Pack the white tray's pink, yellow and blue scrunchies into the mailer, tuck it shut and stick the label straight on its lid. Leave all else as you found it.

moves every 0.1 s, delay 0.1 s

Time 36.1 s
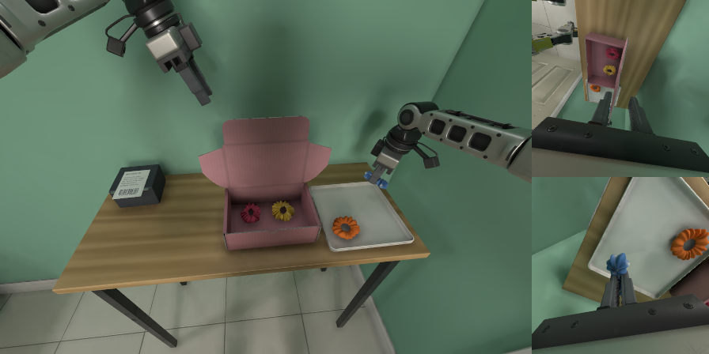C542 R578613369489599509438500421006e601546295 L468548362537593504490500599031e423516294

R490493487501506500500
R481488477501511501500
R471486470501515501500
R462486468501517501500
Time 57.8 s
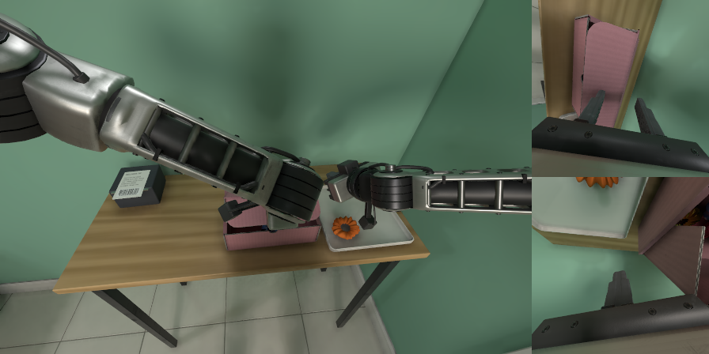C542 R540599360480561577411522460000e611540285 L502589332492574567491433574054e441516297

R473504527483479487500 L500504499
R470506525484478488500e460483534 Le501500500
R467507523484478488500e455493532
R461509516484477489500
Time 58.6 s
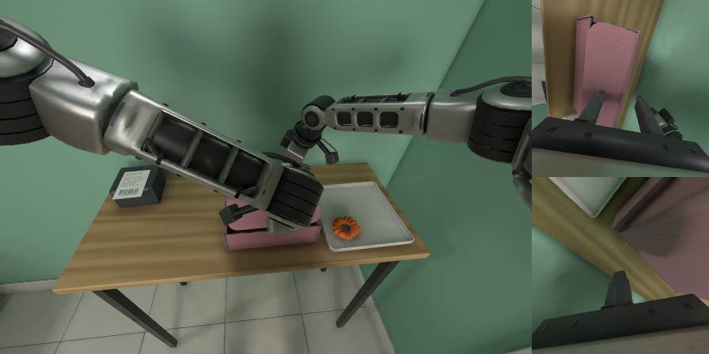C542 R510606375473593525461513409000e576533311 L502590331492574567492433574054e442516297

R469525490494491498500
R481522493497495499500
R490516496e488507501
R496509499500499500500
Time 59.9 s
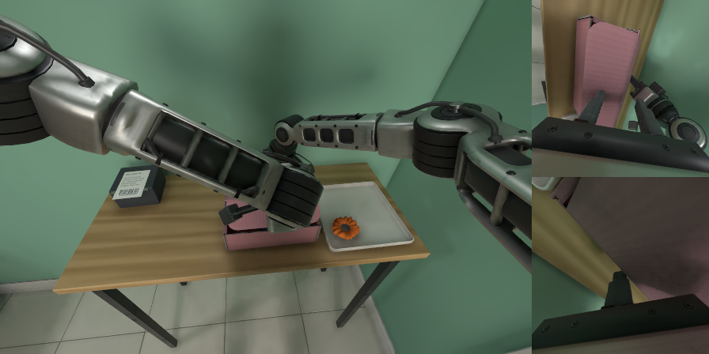C542 R498618369473595514474507404000e561541313 L502590331492574567492433574054e442516297

L501508504
L501510505
L500511506499500500500
L499510507497500500500
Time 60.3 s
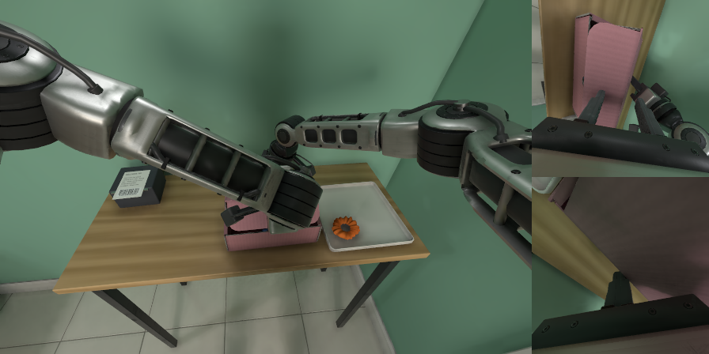C542 R498618368473595514474507404000e563541313 L502593332492574566492433574054e443518297

L499510508496500499500
L499510508495500499500
L499510508494500499500
L499510507494500499500
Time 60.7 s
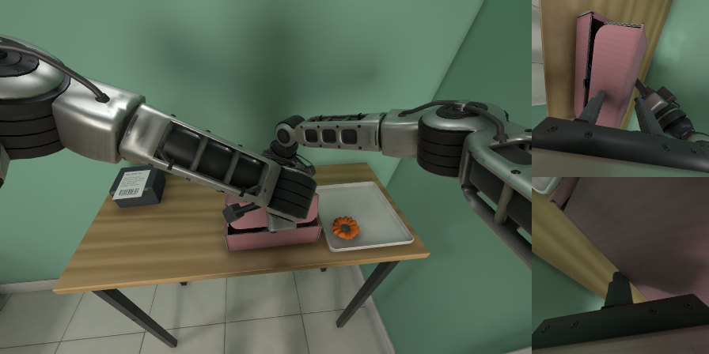C542 R498618368473595515474507404000e563541313 L502597335493578562491438578054e442521298

L499511504494500499500
L499512501494500499500
L499513499493499499500
L500514498493500499500
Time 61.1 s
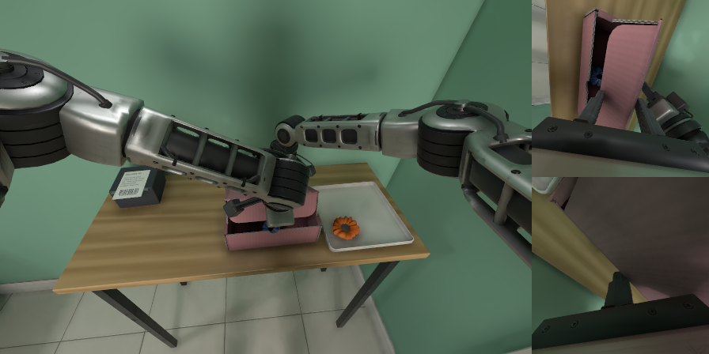C542 R498618368473595515474507404000e563541313 L502601336494584554490446584055e441524298

L500514497493500500500
L499514497493500500505
L500512497495500499500
L500511496496500499510
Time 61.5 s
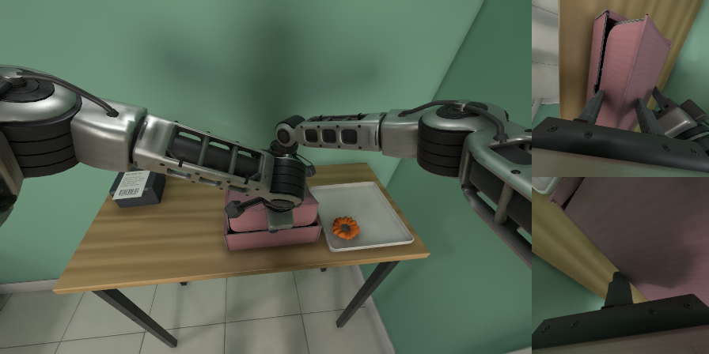C542 R498618368473595515474507404000e562541313 L502606334495589545490454588059e440527298

L500509494
L500508492499500500509
L501511491
L501512491
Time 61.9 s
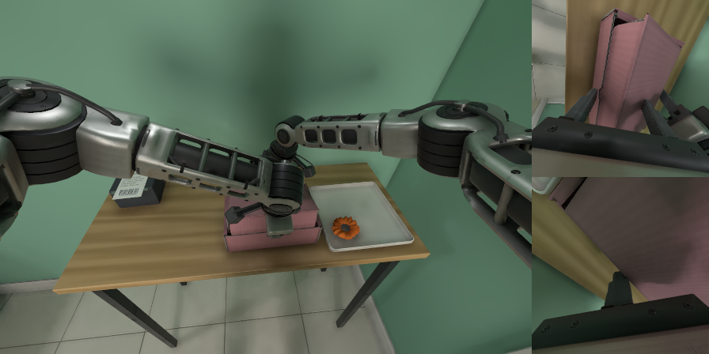C542 R498618367473595514474507404000e563541313 L502610332495590543490457590078e440529298

L501514492e505506501
L501515495e505505501
L501514497
L500511498
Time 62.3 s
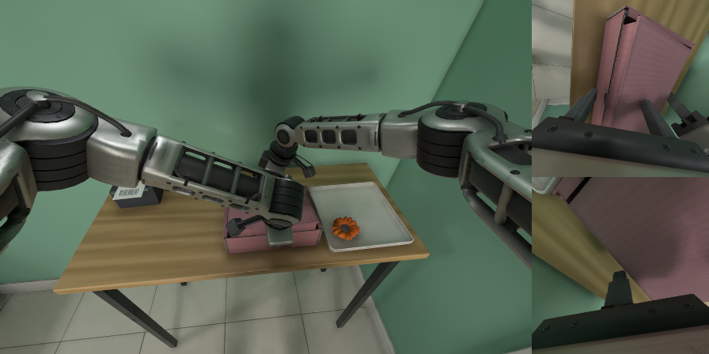C542 R498618368473595514474507404000e562541313 L503615330495590543490457590078e442532299

L500508499
L500506499
L500504499
hold
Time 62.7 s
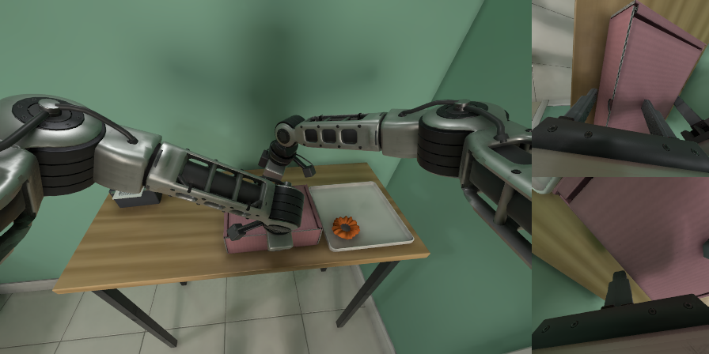C542 R498618367473595514474507404000e563541313 L503618329495590543490457590078e442534298

hold
L499494497
L496486495
L489475495501499500503
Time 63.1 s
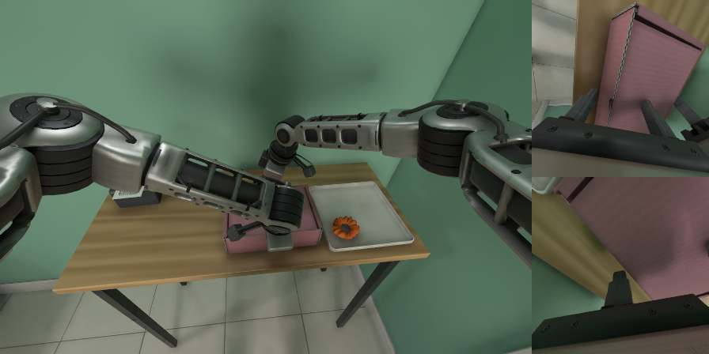C542 R498618367473595514474507404000e563541313 L502617328495591542490458590078e442533298

R499499500 L482469495503499500503
R499497500 L470471498505500501500
R500493501 L459477502508500501500e467478493
R500487503 L449484507511500502500e459480489
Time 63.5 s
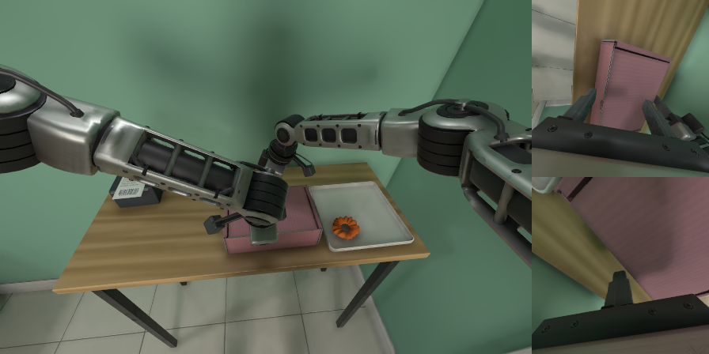C542 R498617367473595514474507404000e562541313 L492605327495588547490452587081e433525297

R500481503 L443490510513500502500e456487486
R499479502501498498500 L440495511515500502500e455495483
R499478503503497497500 L441497511516499502460e455503481
R500482501504495495500 L442501511518499503460e448524476
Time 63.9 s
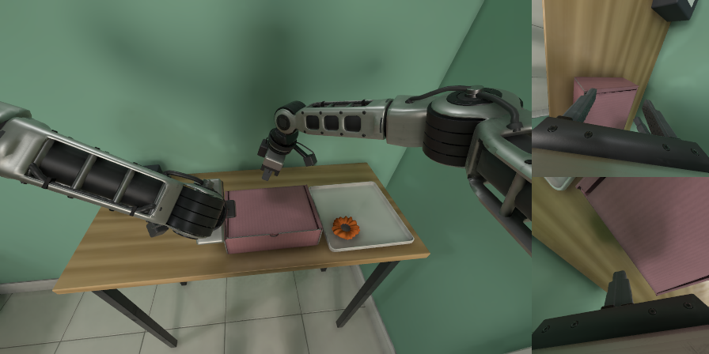C542 R498609369474595515475508403000e563537314 L468601331493576564491435576081e415519292

R501483500506493493500 L442504513520499503460e442543467
R500486498507491490500e499492500 L441509513521499503484e445551458
R500487498508490489500e493482500 L441510513522498503500e454548453
R500487498508489489500 L441511513524498504500e465541454
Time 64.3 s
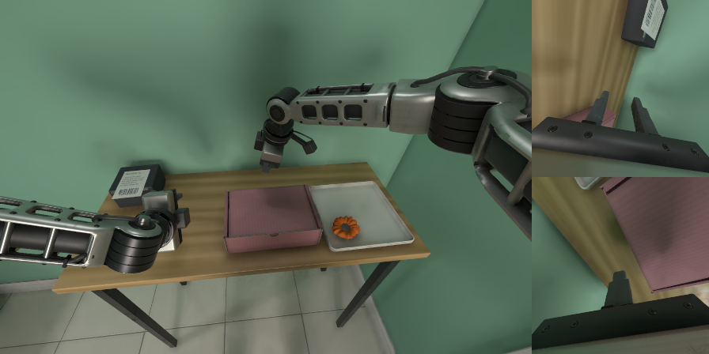C542 R498602368483596521488519403000e563532314 L443603336489555583493416554041e392534278

R500487498508489490500 L442512512524499504500e475533458
R500489498507491491500 L445512510521499504500e484523468
R501490499507493492500 L449511509518499503500e491514479
R501494499505495494500 L456510507513500502500e495508487
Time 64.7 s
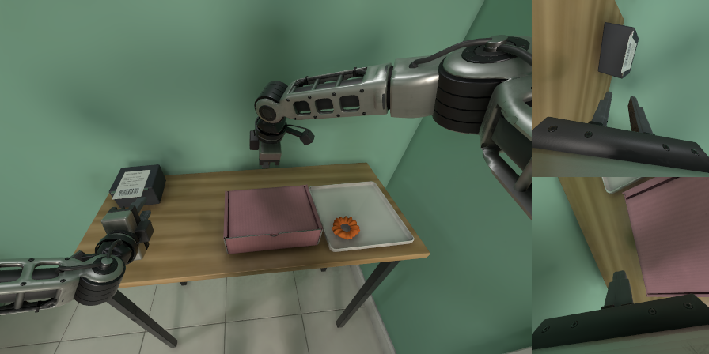C542 R498597368493595531506531405000e560524314 L419609341484525596496403525030e380548261

R500496499502497497500 L463509504509500501500e497505491
L474507502
R500500500500499499500 L484505501
L493503501
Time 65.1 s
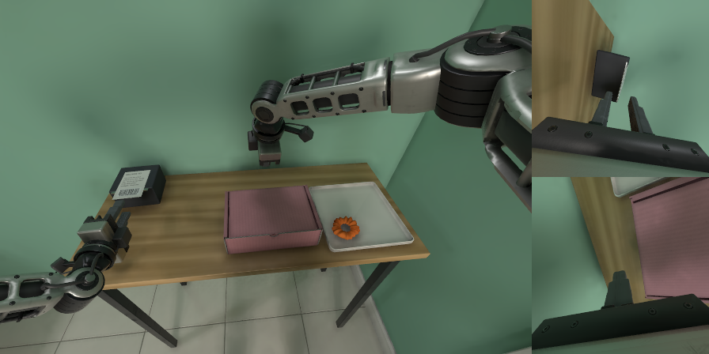C542 R498596367496594534511534407000e559522313 L405612342484514598498401514030e378551256

R500500500500500500500
hold
L501499500
L500499501
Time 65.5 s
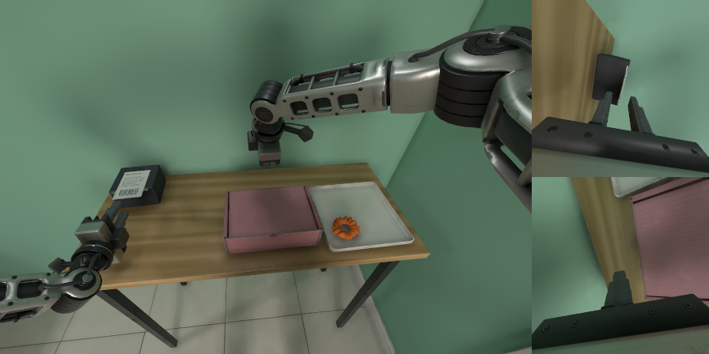C542 R498596367496594534511534407000e559522313 L403613343484514598498401514030e378551256

L499500505
L498500511
L497500517500501500500
L496500520
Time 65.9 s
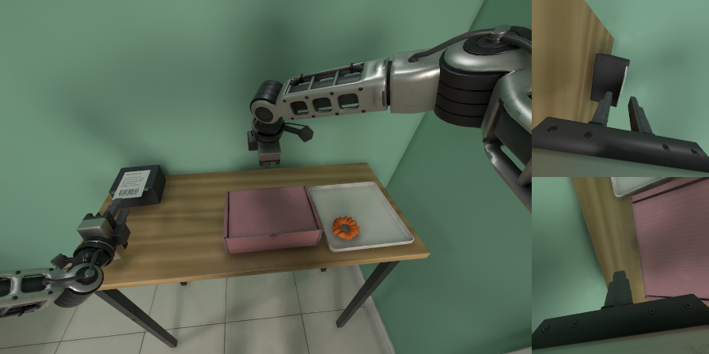C542 R498596367496594534511534407000e559522313 L403613346484514598498401514030e379551257

L497501519
L498501517
L498500513
L499500508
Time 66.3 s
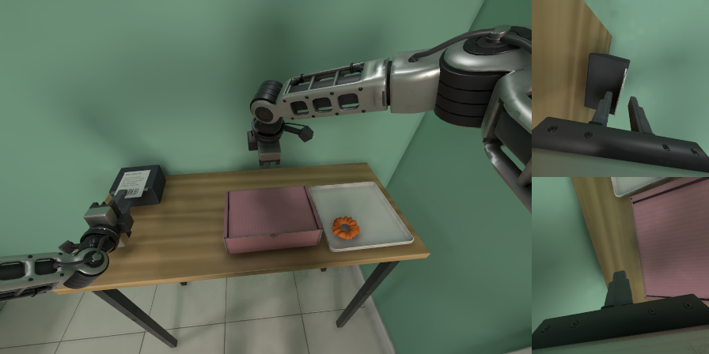C542 R498596367496594534511534407000e559522313 L402613354485514598498401514030e381552260

L499500504
hold
hold
L500500500500500500470
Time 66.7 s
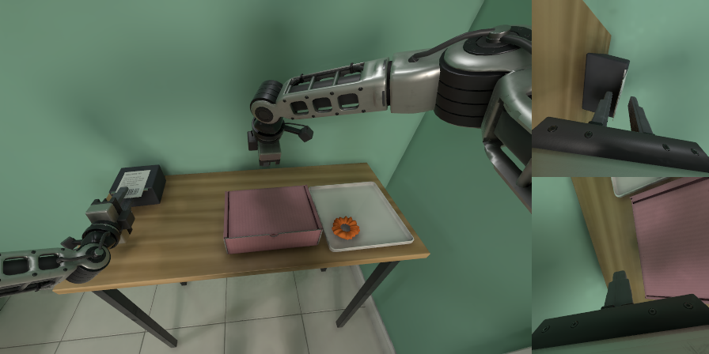C542 R498596367496594534511534407000e559522313 L401613355485514598498401514030e382552261

hold
hold
hold
hold
